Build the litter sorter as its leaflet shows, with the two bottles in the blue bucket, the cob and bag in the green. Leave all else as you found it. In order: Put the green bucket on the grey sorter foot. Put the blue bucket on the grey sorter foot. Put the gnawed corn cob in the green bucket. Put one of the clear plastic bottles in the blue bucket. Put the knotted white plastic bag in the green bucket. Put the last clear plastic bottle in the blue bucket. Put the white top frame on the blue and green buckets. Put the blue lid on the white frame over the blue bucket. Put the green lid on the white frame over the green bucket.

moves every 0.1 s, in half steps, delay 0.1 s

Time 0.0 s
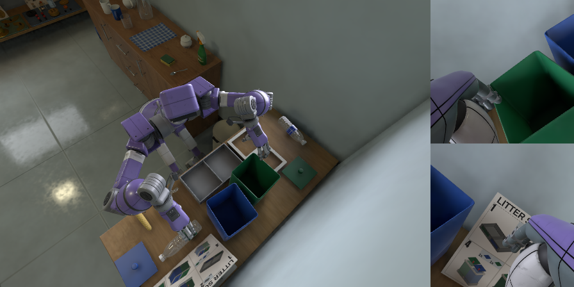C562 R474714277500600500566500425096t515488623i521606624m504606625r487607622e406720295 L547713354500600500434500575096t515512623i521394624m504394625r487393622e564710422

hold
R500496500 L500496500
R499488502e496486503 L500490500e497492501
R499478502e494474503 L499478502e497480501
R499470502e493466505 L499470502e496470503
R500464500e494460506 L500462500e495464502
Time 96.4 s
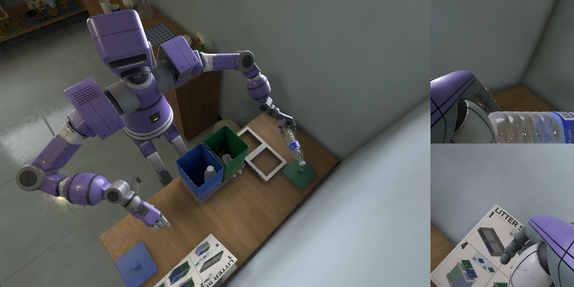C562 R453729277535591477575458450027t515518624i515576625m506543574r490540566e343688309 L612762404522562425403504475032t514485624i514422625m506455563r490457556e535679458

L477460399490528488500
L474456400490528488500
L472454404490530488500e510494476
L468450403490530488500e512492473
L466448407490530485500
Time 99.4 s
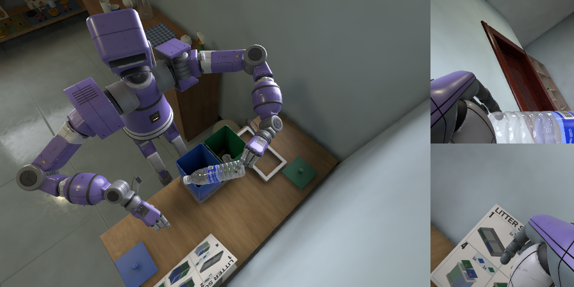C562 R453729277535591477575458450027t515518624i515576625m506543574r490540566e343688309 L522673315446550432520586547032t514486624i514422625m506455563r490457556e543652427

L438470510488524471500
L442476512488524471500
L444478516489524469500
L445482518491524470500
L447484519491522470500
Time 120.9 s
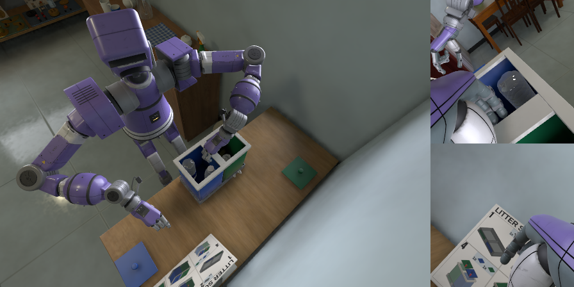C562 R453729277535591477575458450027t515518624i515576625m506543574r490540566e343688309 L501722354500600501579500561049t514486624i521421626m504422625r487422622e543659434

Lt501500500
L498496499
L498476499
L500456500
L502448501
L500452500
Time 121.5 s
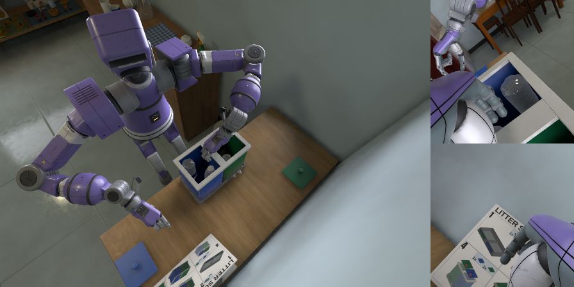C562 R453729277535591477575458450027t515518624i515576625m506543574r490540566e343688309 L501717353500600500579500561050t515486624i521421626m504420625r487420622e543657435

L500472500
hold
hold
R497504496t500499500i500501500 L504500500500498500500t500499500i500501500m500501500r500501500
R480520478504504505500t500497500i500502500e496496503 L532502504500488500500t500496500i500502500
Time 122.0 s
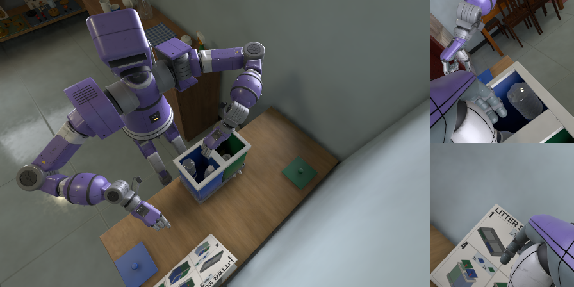C562 R453729277535591477575458450027t515518624i515576625m506543574r490540566e343688309 L501711354500600501579500561050t515486624i521421626m504420625r487420622e543655436

R462538457508510511500 L562502506500474500500t500499500i500501500
R447550442510512515500 L581502509500466500500
R439558436512514516500 L587502510500464500500e491500547
R436562429514516516500 L589502511500462500500e490500544
R437560430514514516500 L587502510498464499500e490502536
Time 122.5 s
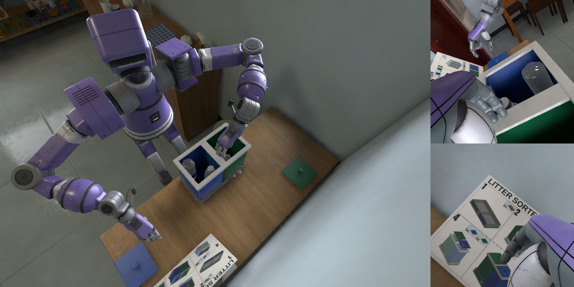C562 R442740266525595481574469441031t515515624i515578625m506543574r490540566e341684309 L517711356500600500563500577048t515485624i521422626m504421625r487421622e541656445

R436562429514514516500 L592504510500462500500
R437562430514516516500 L592502510501462498500
R439562431514516516500 L589504511501462498500
R439558431515514515500 L587504510500464500500
R443556438514514512500 L587506510500464500500
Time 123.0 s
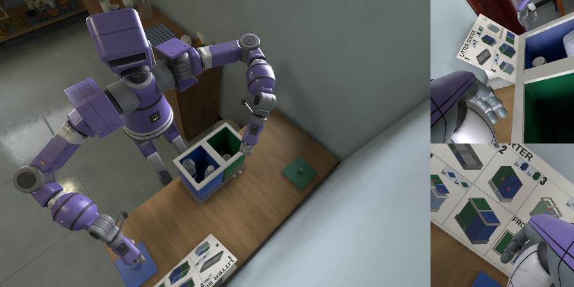C562 R425756247508599492568489428031t515515624i515578625m506543574r490540566e345685306 L541712359500600500533500594048t515485624i521422626m504421625r487421622e539657453

R451548447512512511500 L589506511499462497500
R471528469 L589508511499462497500
R490508488 L587510510500462500500
R498500499499500502500 L581518509500464500500e503494490
L566522508501470498500e503496490
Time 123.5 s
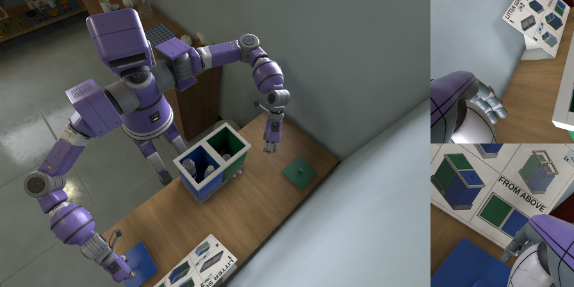C562 R415766236500600500563500423031t515515624i515578625m506543574r490540566e350690304 L565714362499600500499500600048t515485624i521422626m504421625r487421622e539659454

L541516504499482497500
hold
hold
L499498502500500500500
hold
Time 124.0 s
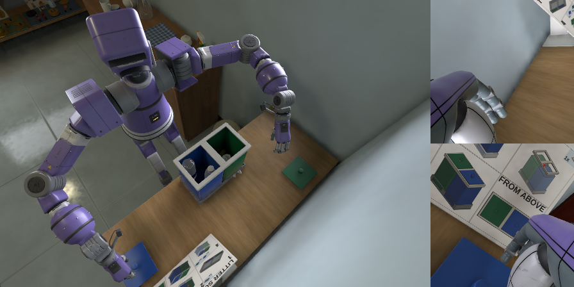C562 R415766236500600500563500423031t515515624i515578625m506543574r490540566e350690304 L574717363500600500485500599048t515485624i521422626m504421625r487421622e539658453

R500504500 L500500500
R502522501500502500500
R503542504
R501554503
R500552500t500503500i500498500
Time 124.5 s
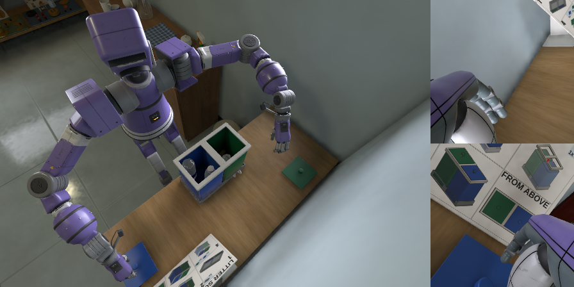C562 R415771237500600500563500422031t515515624i515578625m506543574r490540566e352693304 L574717363500600500484500599048t515485624i521422626m504421625r487421622e539658453

R500546500t500505500i500495500
R500536500
R500520500t500504500i500496500
Rt500501500i500499500
Rt500505499i500495499m500500499r500500499
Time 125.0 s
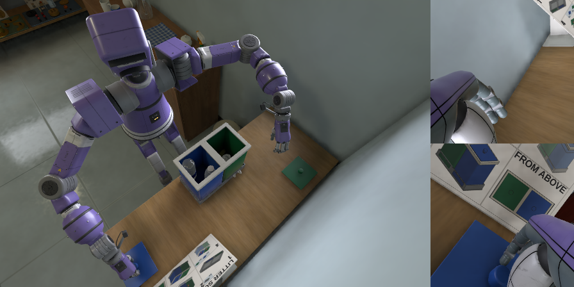C562 R415781237500600500563500422024t515520624i515573625m506543574r490540566e356699305 L574717363500600500484500599048t515485624i521422626m504421625r487421622e539658453

R500500500t500503500i500496500m500500501r500500501
Rt500503501m500500501r500500501
Rt500502501i500497501
Rt500503500i500496500
Rt500505500i500495500
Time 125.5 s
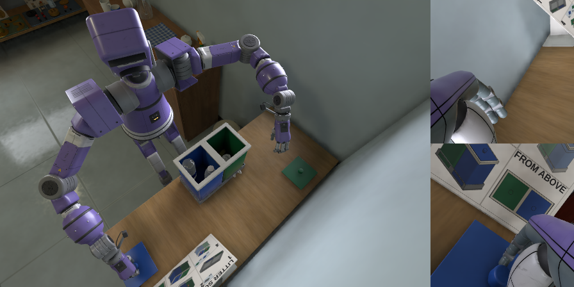C562 R415781237500600500563500422017t515524624i515569625m506543575r490540567e356699305 L574717363500600500484500599048t515485624i521422626m504421625r487421622e539658453

Ri500495500
Rt499504500i500495500
Rt500503499i501496499m500500499r500500499
Rt500508498i501491497m500500497r500500497
Rt501514496i502486495
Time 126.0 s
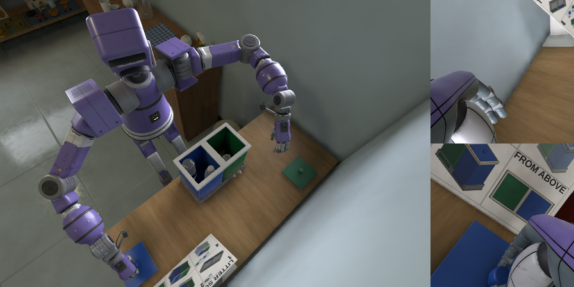C562 R415781237500600500563500422012t515527624i515565626m506543574r490540566e356699305 L574717363500600500484500599048t515485624i521422626m504421625r487421622e539658453

Rm500500497r500500497
Rt502515496i502487496m500500497r500500497
Rm500500497r500500497
Rm500500497r500500497
Rm500500497r500500497
R500494500
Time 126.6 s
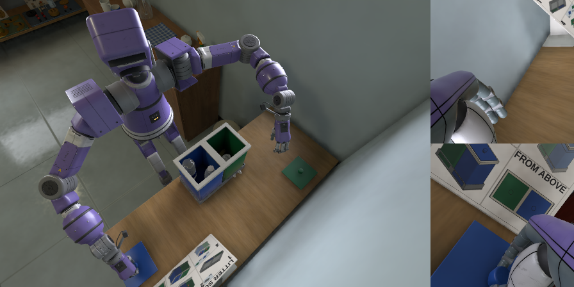C562 R415781237500600500563500422010t515528624i515563625m507544569r490540560e356699305 L574717363500600500484500599048t515485624i521422626m504421625r487421622e539658453

R500468500m500500497r500501498
R500438500
R501410503t501515496m500500497r500501498
R505396507
R510392515503498499500
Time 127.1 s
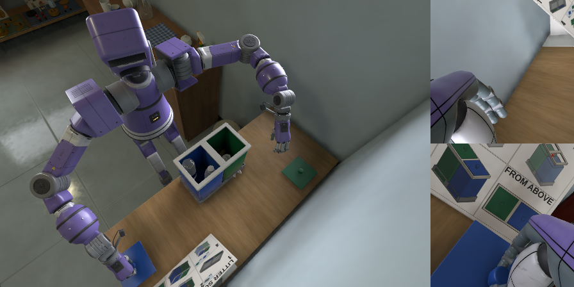C562 R415770237500600500562500422010t515528624i515563625m507544564r490541557e351692304 L574717363500600500484500599048t515485624i521422626m504421625r487421622e539658453

R516394522m500501499r500502499
R522400530
R529402538503500499500
R535408548
R539416555
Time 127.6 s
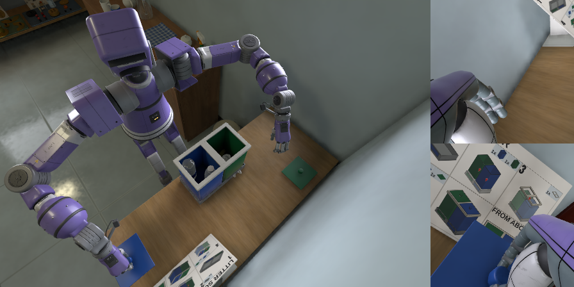C562 R420742244500600501563500422011t515528624i515563625m507545563r490543555e344676304 L574717363500600500484500599048t515485624i521422626m504421625r487421622e539658453

R545426560503498499500
R548434567504498500500
R554442574
R558448578
R559456581503500499500
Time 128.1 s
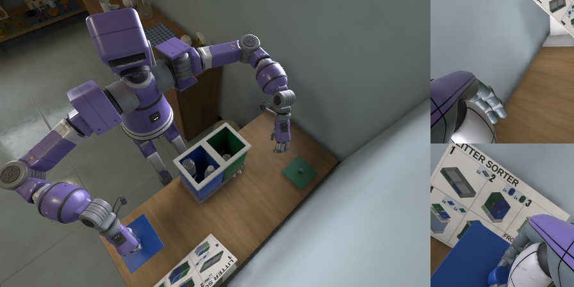C562 R431723261500600503563502423011t515528624i515563625m507545563r490543555e344673303 L574717363500600500484500599048t515485624i521422626m504421625r487421622e539658453

R559462581
R561468582503498499500
R562474583
R561480585502498501500
R566482589
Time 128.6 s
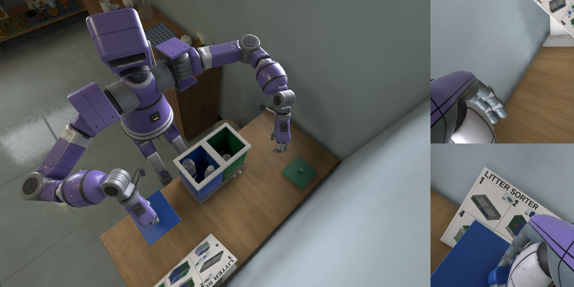C562 R447713283501600504564502423011t515528624i515563625m507545563r490543555e358684297 L574717363500600500484500599048t515485624i521422626m504421625r487421622e539658453

R566486589503500499500
R563490586504500500500e610520477
R563492586e608492476
R566492589502498501500e612472478
R566492589e611460482
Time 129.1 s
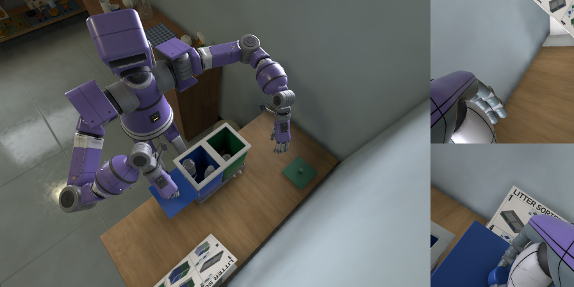C562 R464710307500600506564504423011t515528624i515563625m507545563r490543555e386692291 L573717363500600500484500599048t515485624i521422626m504421625r487421622e539659453

R562498587503498499500e611456491
R562496587e613448501
R563494586503498499500e612442512
R558490578e602438518
R547490568e584444522
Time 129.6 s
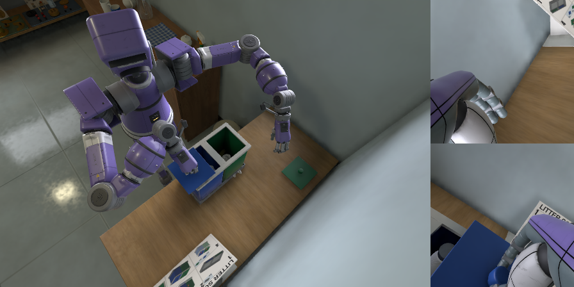C562 R480708330501600506565504424011t515528624i515563625m507545563r490543555e417679290 L574717363500600500484500599048t515485624i521422626m504421625r487421622e539659453

R528490540503500499500e549464515
R509496514
hold
hold
hold
